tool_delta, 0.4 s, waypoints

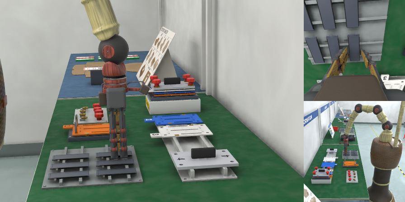R -103 443 1357, 1 100 0, -9 0 100, 50. Base. Camera 1277, -1 22 97, 100 2 0

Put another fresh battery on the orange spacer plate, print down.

R500500501500500500480 B500500500
